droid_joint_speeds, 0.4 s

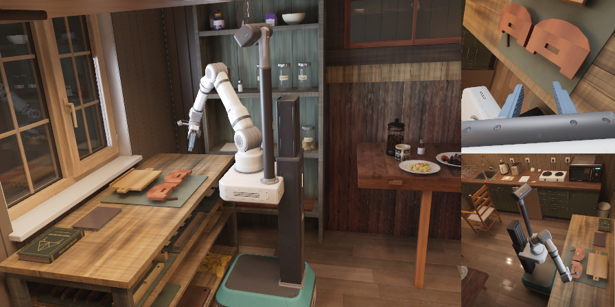R joints 38 33 107 -150 -73 93, 457 -171 185, -6 65 -76, 51 -63 -58, 46. Torso joints 487. Base. Camera -472 1819 839, 31 -90 -31, -95 -31 -7

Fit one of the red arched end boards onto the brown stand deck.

[-0.10, 0.68, -0.70, 0.04, -0.57, 0.42, 0.59, 0.000, 0.000, 0.000, 0.000]
